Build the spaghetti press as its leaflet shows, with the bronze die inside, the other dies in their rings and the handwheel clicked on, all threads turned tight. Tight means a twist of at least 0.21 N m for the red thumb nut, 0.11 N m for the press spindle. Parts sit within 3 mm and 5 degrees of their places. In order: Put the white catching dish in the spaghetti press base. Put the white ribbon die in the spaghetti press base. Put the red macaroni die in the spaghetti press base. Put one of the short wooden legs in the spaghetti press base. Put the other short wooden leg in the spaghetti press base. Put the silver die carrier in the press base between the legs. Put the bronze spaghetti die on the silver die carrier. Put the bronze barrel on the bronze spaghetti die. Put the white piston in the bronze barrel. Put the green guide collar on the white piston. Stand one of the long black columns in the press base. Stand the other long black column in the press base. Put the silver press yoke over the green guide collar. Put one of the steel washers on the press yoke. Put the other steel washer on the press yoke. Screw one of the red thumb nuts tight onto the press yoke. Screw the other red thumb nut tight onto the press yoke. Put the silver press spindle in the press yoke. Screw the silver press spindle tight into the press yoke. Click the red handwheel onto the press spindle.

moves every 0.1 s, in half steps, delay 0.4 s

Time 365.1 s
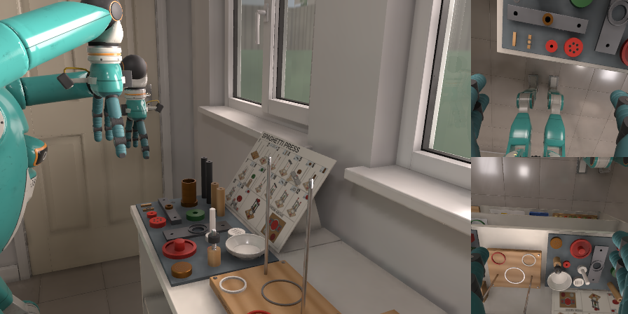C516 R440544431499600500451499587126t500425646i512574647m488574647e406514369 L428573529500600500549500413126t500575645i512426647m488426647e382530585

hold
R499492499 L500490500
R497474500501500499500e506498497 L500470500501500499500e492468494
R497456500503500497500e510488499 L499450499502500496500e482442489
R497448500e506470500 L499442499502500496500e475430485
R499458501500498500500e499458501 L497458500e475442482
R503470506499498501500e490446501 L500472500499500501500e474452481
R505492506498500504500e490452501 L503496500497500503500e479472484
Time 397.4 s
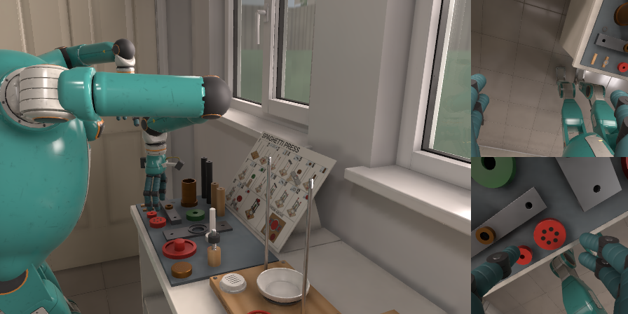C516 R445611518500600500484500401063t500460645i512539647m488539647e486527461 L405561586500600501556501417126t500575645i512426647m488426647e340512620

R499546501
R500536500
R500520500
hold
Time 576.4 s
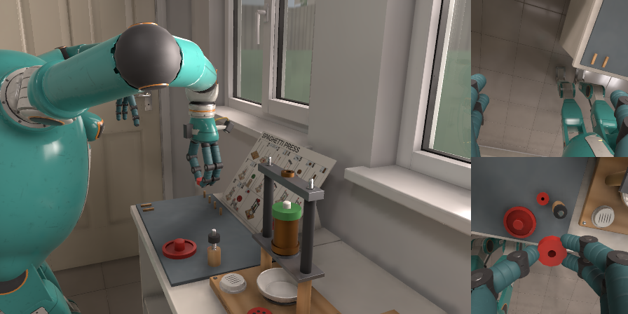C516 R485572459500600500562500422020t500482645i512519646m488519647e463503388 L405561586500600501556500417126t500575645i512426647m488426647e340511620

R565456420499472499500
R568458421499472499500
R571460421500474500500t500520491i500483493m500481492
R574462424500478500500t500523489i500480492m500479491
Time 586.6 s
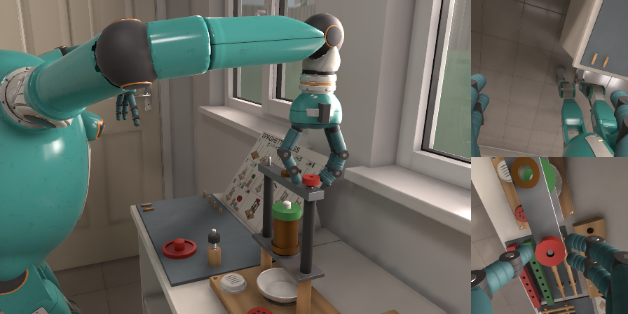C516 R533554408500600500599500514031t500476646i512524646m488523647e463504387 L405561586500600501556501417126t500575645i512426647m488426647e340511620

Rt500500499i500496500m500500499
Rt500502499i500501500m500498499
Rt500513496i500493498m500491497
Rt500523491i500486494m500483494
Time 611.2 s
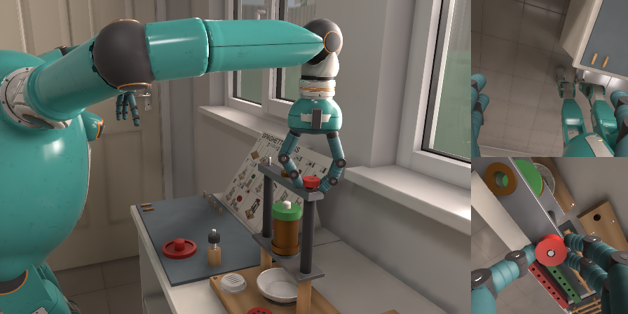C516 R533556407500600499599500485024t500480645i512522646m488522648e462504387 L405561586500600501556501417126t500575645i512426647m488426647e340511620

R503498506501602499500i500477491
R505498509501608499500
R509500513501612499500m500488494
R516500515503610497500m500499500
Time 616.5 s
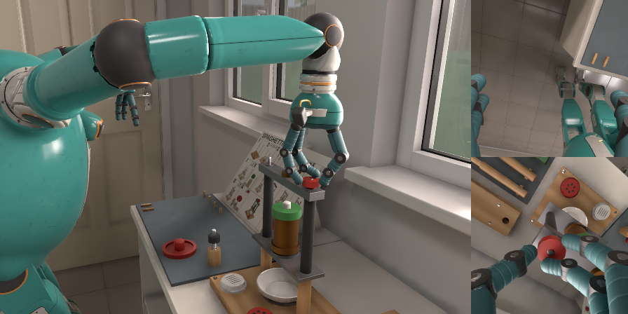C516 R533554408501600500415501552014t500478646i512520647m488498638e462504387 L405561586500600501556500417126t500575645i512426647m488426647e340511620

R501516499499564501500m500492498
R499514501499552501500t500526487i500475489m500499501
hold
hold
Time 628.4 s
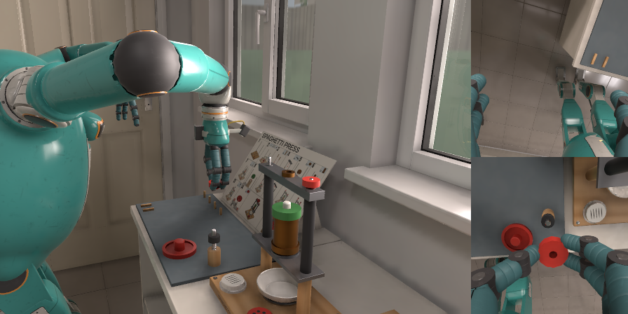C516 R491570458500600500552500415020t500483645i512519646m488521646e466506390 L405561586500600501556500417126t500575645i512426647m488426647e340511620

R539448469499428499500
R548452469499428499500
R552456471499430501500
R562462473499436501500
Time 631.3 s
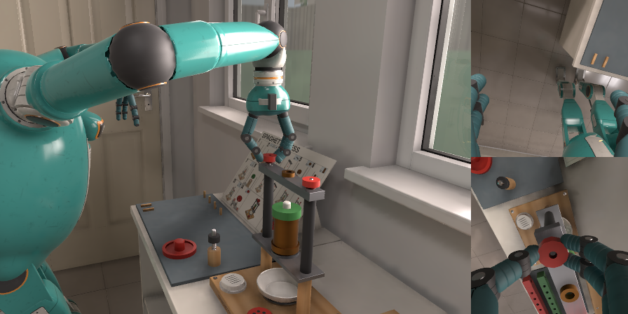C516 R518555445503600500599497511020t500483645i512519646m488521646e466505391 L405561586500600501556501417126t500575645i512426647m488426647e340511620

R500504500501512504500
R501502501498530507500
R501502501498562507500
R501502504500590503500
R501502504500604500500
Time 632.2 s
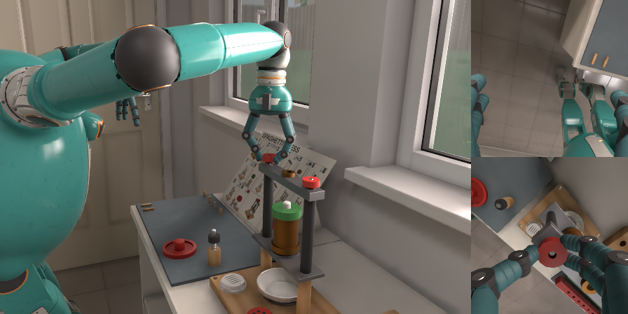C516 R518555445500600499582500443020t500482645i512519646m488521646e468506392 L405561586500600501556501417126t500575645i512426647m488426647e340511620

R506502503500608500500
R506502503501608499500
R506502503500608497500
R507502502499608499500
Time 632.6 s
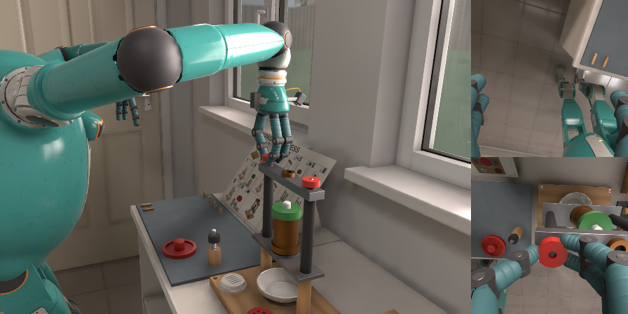C516 R519555445499600499518499402020t500483645i512519646m488521646e468506393 L405561586500600501556501417126t500575645i512426647m488426647e340511620

R507502502500608500500
R506502500500608497500
R507502499500610497500
R506502497500608497500
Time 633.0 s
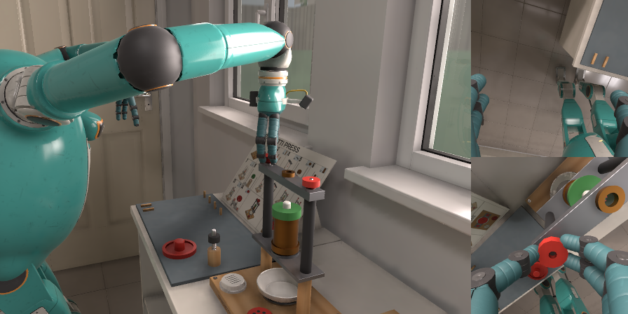C516 R519555445499600499443498418020t500483645i512519646m488521646e469506394 L405561586500600501556501417126t500575645i512426647m488426647e340511620

R506502497499608499500e500494500
R506502497499608499500
R504502496500608497500
R503502497500608497500
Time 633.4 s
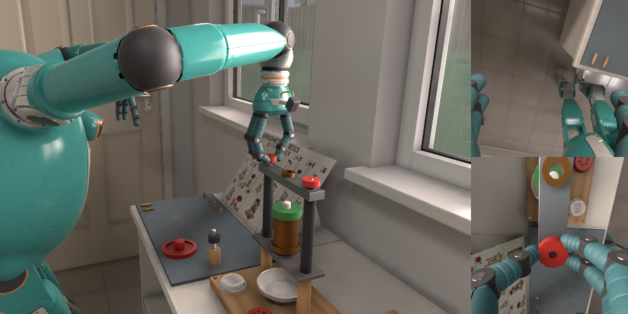C516 R519555445500600499402499482020t500483645i512519646m488521646e468506393 L405561586500600501556500417126t500575645i512426647m488426647e340511620

R502502496499608499500
R502502496500608500500
R500502497499610499500
R500502497499610499500
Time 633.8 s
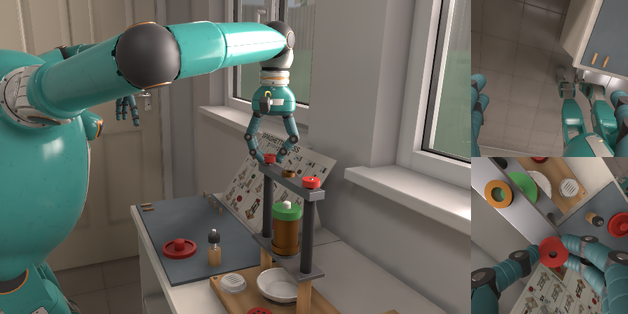C516 R519555444500600499418500557020t500483645i512519646m488521646e468505393 L405561586500600501556500417126t500575645i512426647m488426647e340511620

R499502499499608499500
R499502499499608499500
R499502499499602499500
R499502499500564500500
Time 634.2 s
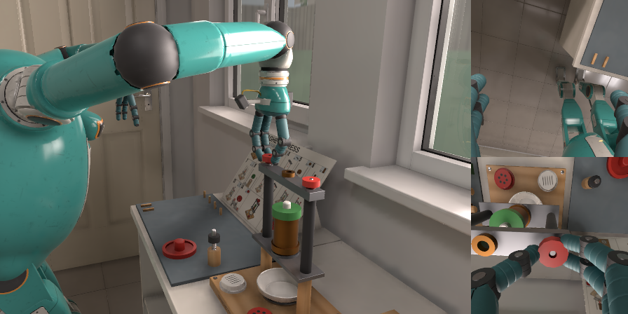C516 R519555444499600500473500596020t500483645i512519646m488521646e467505392 L405561586500600501556500417126t500575645i512426647m488426647e340511620

hold
R501502499
hold
Rt500521490i500482493m500481493
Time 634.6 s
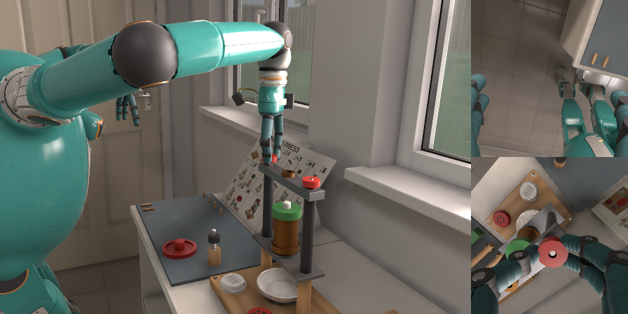C516 R518555444500600500538500593020t500483645i512519646m488521646e467504392 L405561586500600501556500417126t500575645i512426647m488426647e340511620

Rt500507497i500494498m500493498
R503502500499496501500t500499500i500501500m500501500
R504502502499486501500t500498500i500502500m500502500e501494504 Le499500501
R504500502500470500500t500498500i500503500m500503500
R504500502500438500500t500497500i500504500m500504500
R503500500500410500500t500492499i500507500m500506500
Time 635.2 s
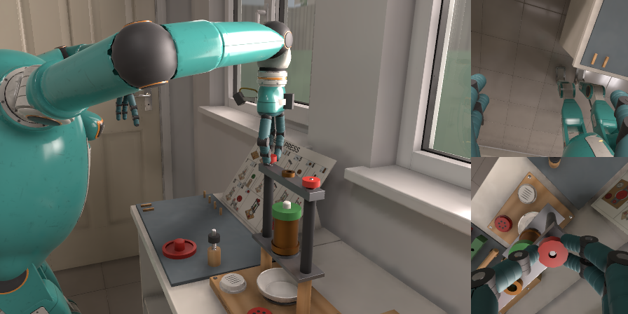C516 R518555444500600500539500592022t500481646i512520646m488521646e467505392 L405561586500600501556500417126t500575645i512426647m488426647e340511620

R501500501500394500500t500492499i500505500m500502500
R501500501501392501500t500496499i500502500
R501500501501390501500t500499500
R501500501501390501500
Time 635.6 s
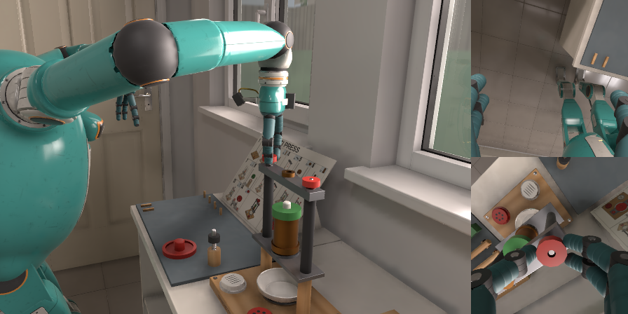C516 R519555444499600499506501600030t500477646i512524646m488525646e467504393 L405561586500600501556501417126t500575645i512426647m488426647e340511620

R501500501500390500500
R500500503500392500500
R500502503501390501500t500501500
R500500503501392501500
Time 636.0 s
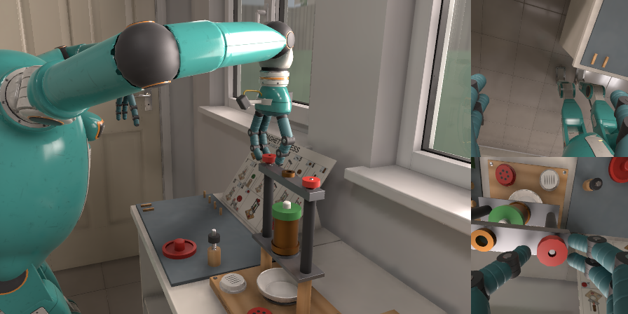C516 R519555444500600500433500574038t500472645i512527646m488526646e468505393 L405561586500600501556501417126t500575645i512426647m488426647e340511620

R499500501500392500500e501498501
R499500501500392500500
R499500501500390500500
R499504501500390503500
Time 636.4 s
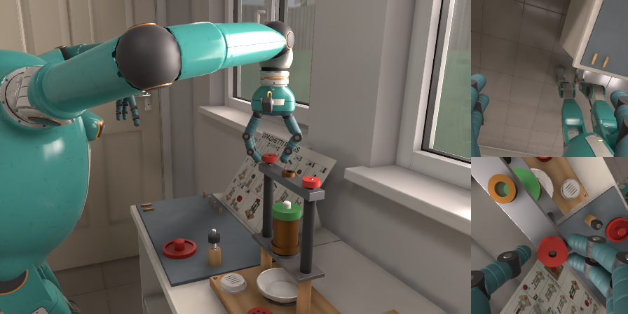C516 R519555445499600500400499503037t500472645i512527646m488526646e468506393 L405561586500600501556501417126t500575645i512426647m488426647e340511620

R501500501501392501500
R500500500500392500500
R497500500500392500500e499494499
R497500500501390501500
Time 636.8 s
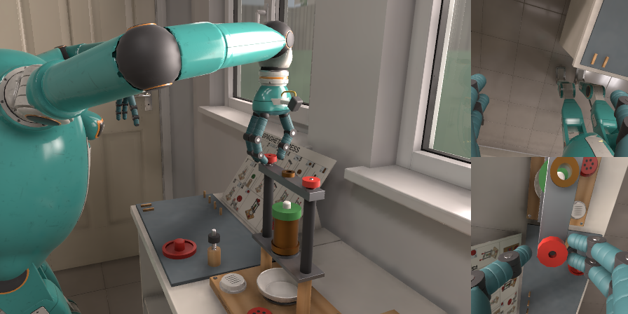C516 R519555445499600499436499423037t500473645i512527646m488526646e468506393 L405561586500600501556501417126t500575645i512426647m488426647e340511620

R499500499501392501500
R499500499501392501500
R499500499500392500500
R499500499500390500500
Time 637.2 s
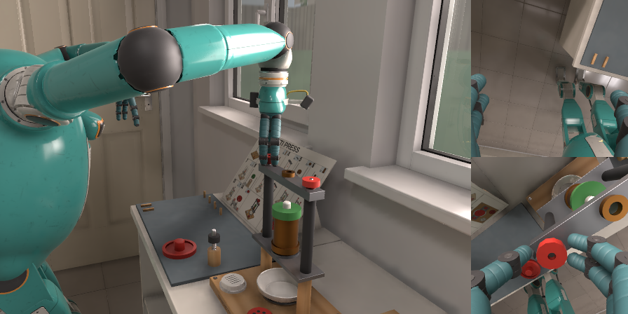C516 R519555445500600499511499401037t500473645i512527646m488526646e468505393 L405561586500600501556501417126t500575645i512426647m488426647e340511620

R499500499501392501500
R499500499501392501500
R499500499501392501500
R501500499500390500500e501494501
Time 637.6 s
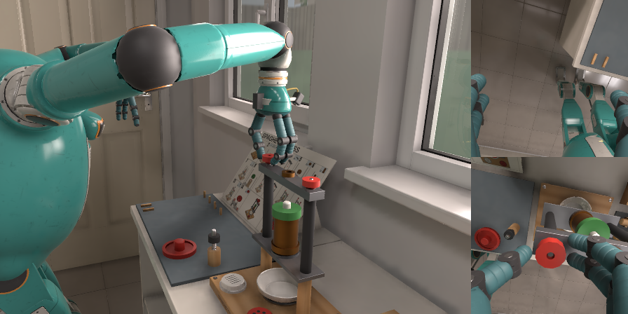C516 R519555445500600499573500431037t500473645i512527646m488526646e468506393 L405561586500600501556501417126t500575645i512426647m488426647e340511620

R501500499500390500500
R501500499501398501500
R500502500500436503500
R500500500
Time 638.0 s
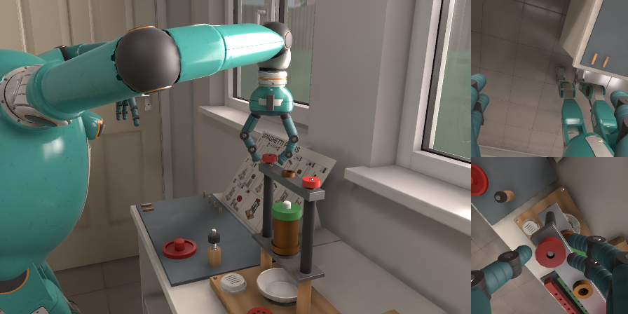C516 R518555444500600499599500515037t500473645i512527646m488526646e468506392 L405561586500600501556501417126t500575645i512426647m488426647e340511620

hold
hold
Rt500503500i500497500m500496500
Rt500504500i500496500m500495500
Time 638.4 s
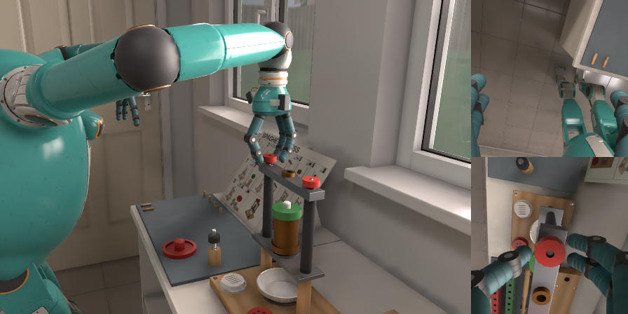C516 R519555444499600499581501559037t500473645i512527646m488526646e468506393 L405561586500600501556501417126t500575645i512426647m488426647e340511620

Rt500504500
Rt500504500i500496500m500495500
Rt500504500i500496500m500495500
Rt500499500i500496500
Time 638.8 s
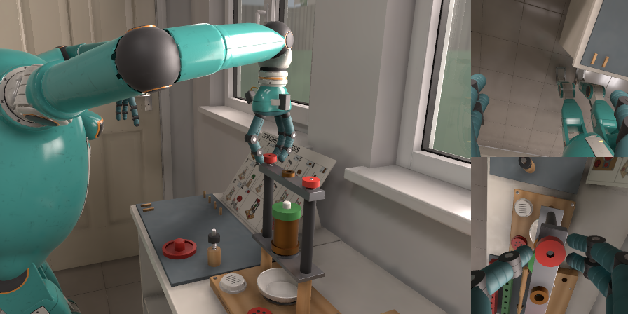C516 R519555444499600499581501559031t500476645i512524646m488523646e468506393 L405561586500600501556501417126t500575645i512426647m488426647e340511620

Ri500496500m500501500
Ri500496501m500501500
Rt500506499i500497500m500495499
Rt500517495i500490496m500487496
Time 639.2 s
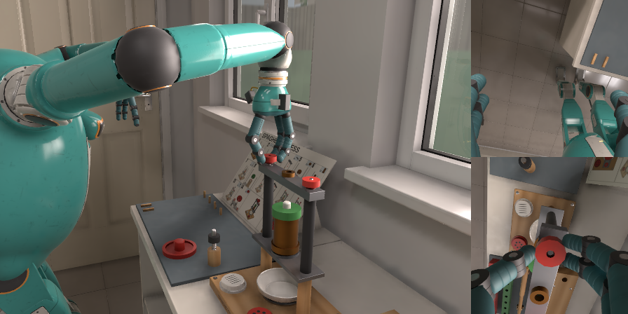C516 R519555444499600499581501559027t500476645i512519647m488520647e468506393 L405561586500600501556501417126t500575645i512426647m488426647e340511620

R500502500500506500500t500518494i500488495m500486495
R500502500499544499500t500519493i500486495m500485495
R499500501499588499500t500519492i500486495m500484494
R499500501499608499500t500521491i500484494m500483494
R500500503500612497500m500482493
R500500503500612497500t500524489i500482493m500480492
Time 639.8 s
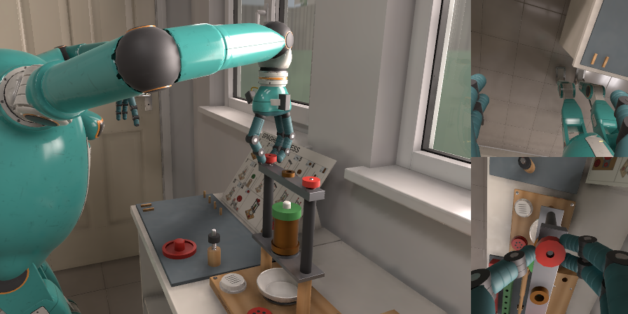C516 R519555444499600499584501555022t500479645i512518646m488518646e468506393 L405561586500600501556501417126t500575645i512426647m488426647e340511620

R501500501500612500500t500525488i500481492m500479491
R503500503500610500500t500528487i500479491m500476490
R503500503499612499500
R503500503499612499500e501494501
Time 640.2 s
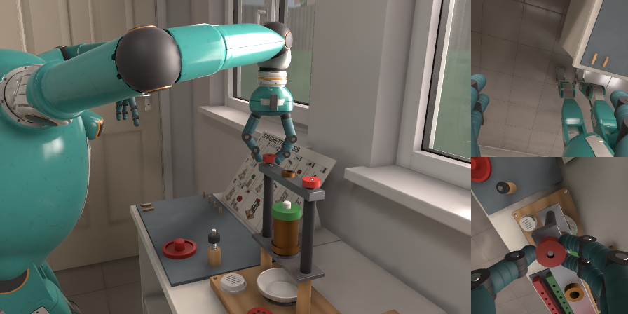C516 R518555445500600499595500469022t500479645i512518646m488518646e468506392 L405561586500600501556501417126t500575645i512426647m488426647e340511620

R503500503500612497500
R504500502500612497500
R504500502499612499500
R504500502500612500500
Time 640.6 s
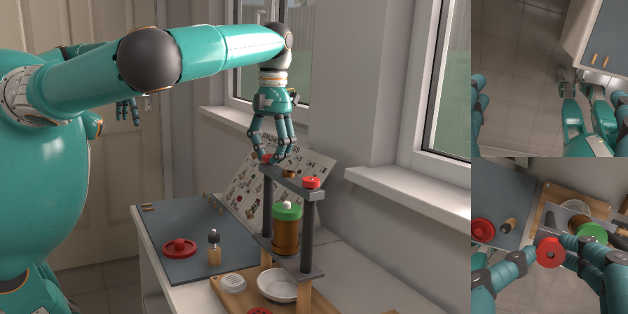C516 R519555445499600499551499414021t500480645i512517646m488518646e468506393 L405561586500600501556501417126t500575645i512426647m488426647e340511620

R504500502500612497500
R503500500500614497500
R503500500499612499500
R504500499499612499500
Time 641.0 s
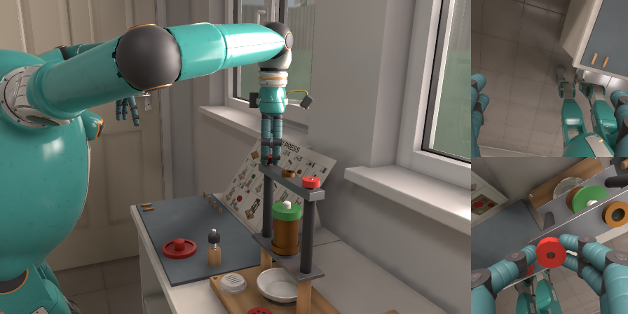C516 R519555445499600499472499404021t500480645i512518646m488519646e468506393 L405561586500600501556501417126t500575645i512426647m488426647e340511620

R504500499499612499500
R503500500500612497500e500494500
R503500500499612499500
R501500499499612499500
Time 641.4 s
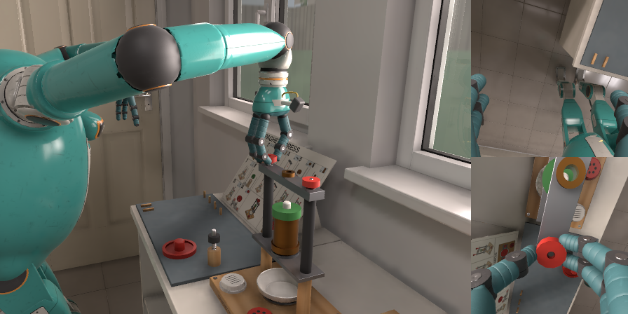C516 R519555445499600499410499456021t500480645i512518646m488519646e468506393 L405561586500600501556501417126t500575645i512426647m488426647e340511620

R501500499499612499500
R501500499500612497500
R501500499500612497500
R501500499499614499500
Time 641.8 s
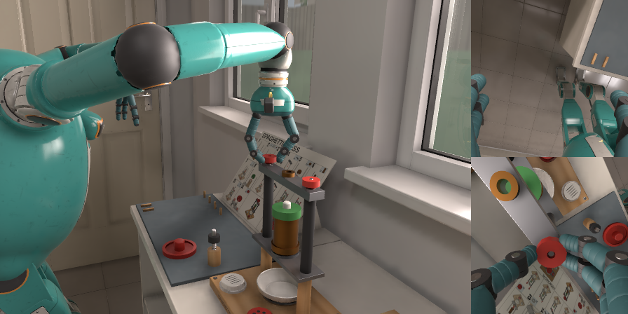C516 R519555444499600499407500536021t500480645i512518646m488519646e468505393 L405561586500600501556501417126t500575645i512426647m488426647e340511620

R501500499500612500500
R500500500500612500500e497492500 Le501500501
R500500500499604499500
R501500499499568499500
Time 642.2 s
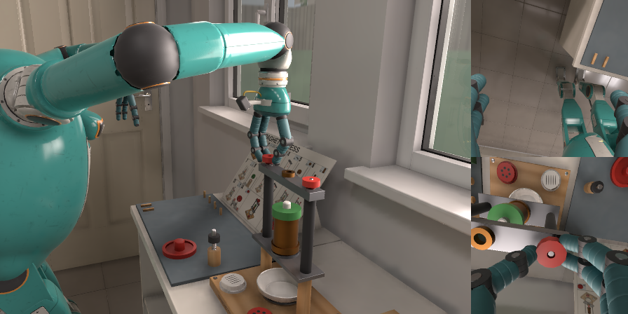C516 R519555444500600499463501593021t500480645i512518646m488519646e467505393 L405561586500600501556501417126t500575645i512426647m488426647e340511620

hold
Rt500524489i500482493m500477490
R503500500t500527487i500480492m500475489
Rt500521491i500484494m500481492
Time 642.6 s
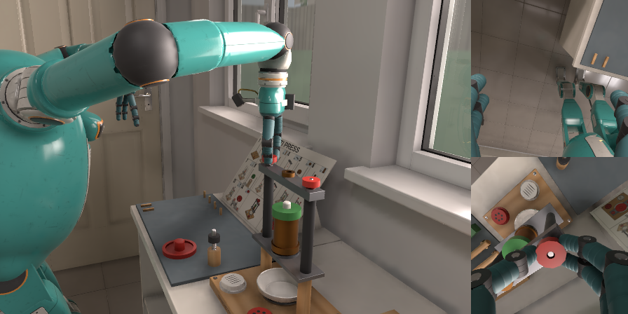C516 R518556444500600499538501593021t500480645i512518646m488519646e467504392 L405561586500600501556501417126t500575645i512426647m488426647e340511620

R501500499500498500500t500507497i500495498m500493498
R501502499500494500500t500499500i500501500m500501500
R502502496499484501500t500498500i500502500m500502500
R502502496499472501500t500498500i500503500m500503500
R503502497500440500500t500497500i500503500m500504500
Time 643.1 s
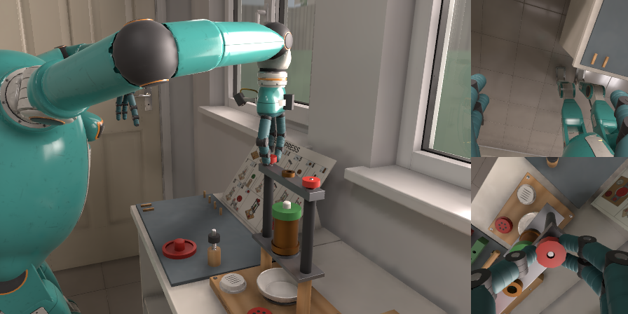C516 R518556444500600500542501591022t500480645i512518646m488519646e467504392 L405561586500600501556501417126t500575645i512426647m488426647e340511620

R501502499501408501500t500496500i500505500m500506500
R500500500501392501500i500505500
R501500501501390501500i500504500m500503500
R501500501500390500500i500501500
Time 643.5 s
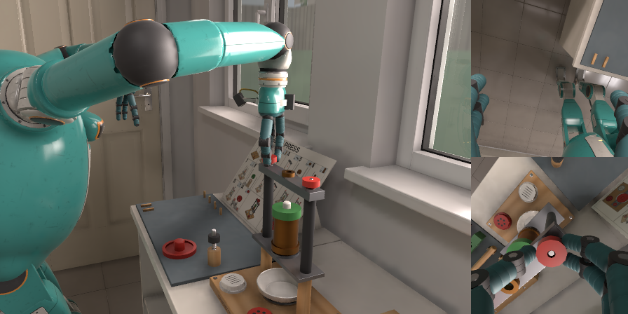C516 R519556444499600499526501596028t500477645i512522646m488521647e467504392 L405561586500600501556501417126t500575645i512426647m488426647e340511620

R501500501500390500500t500499500
R501500501500392500500
R501500501501390501500
R501500501501390501500e501498501
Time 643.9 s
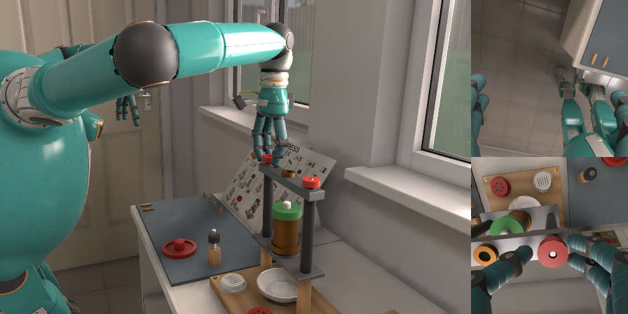C516 R519556444499600500451500587037t500473645i512527647m488527647e467505393 L405561586500600501556501417126t500575645i512426647m488426647e340511620

R500500503500390500500 Le500504500
R499500501500390500500
R499506501500390503500
R500498503501390501500
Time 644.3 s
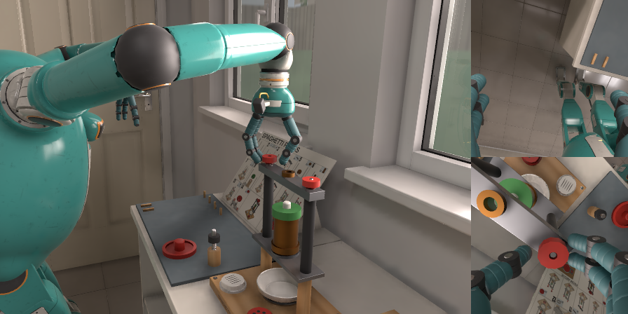C516 R519556444499600500403500525037t500473645i512527647m488527647e468505393 L405561586500600501556501417126t500575645i512426647m488426647e340511620

R499500501500390500500
R499500501500390500500e500496500
R497500500501390501500
R499498501501390501500
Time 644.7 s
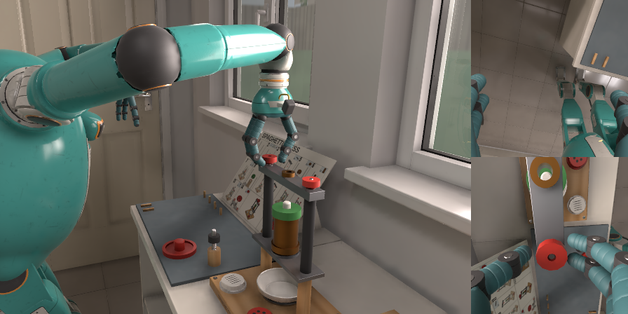C516 R519556445499600499415499447037t500473645i512527647m488527647e468506393 L405561586500600501556500417126t500575645i512426647m488426647e340511620

R497502500500392500500
R499500499500392500500
R499500499501390501500
R499500499501390501500
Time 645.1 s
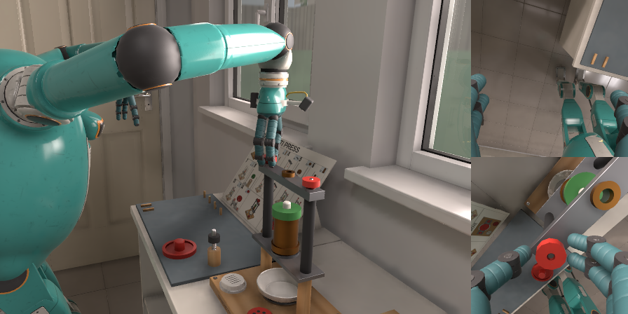C516 R519556445499600500480499402037t500473645i512527647m488527647e468505393 L405561586500600501556501417126t500575645i512426647m488426647e340511620

R499500499501390501500
R499500499500390500500e500494500
R500500500500390500500
R500498497501392501500
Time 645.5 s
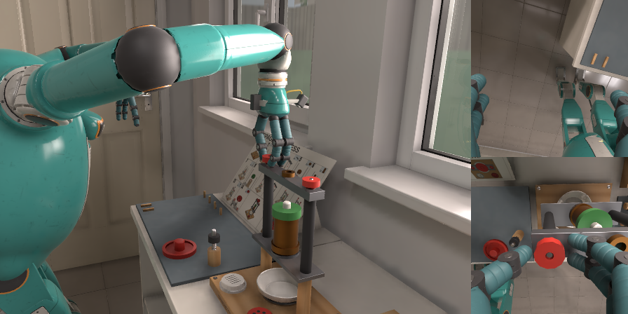C516 R519556445500600500557500418037t500473645i512527647m488527647e468506392 L405561586500600501556501417126t500575645i512426647m488426647e340511620

R500502497500392503500
R501500499500390500500
R500500500500398500500
R499500499500436500500
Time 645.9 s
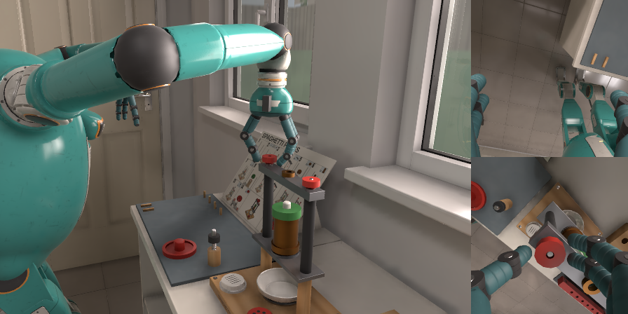C516 R518556444500600499600500494037t500473645i512527647m488527647e467506392 L405561586500600501556501417126t500575645i512426647m488426647e340511620

R500500500500474500500
hold
hold
Rt500503500i500496500m500496500
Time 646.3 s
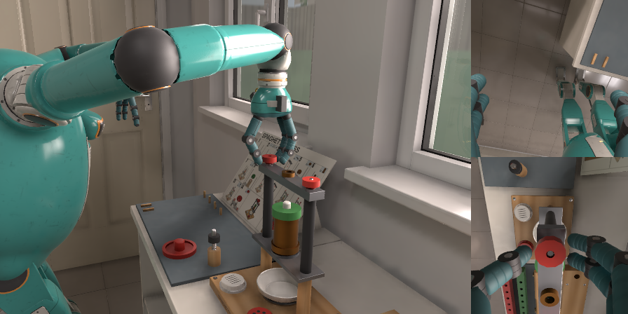C516 R518556444500600499583501556037t500473645i512527647m488527647e467506392 L405561586500600501556501417126t500575645i512426647m488426647e340511620

Rt500504500i500495500m500495500
Ri500495500m500495500
Rt500504501i500495500m500495500
Rt500504501i500495500m500495500
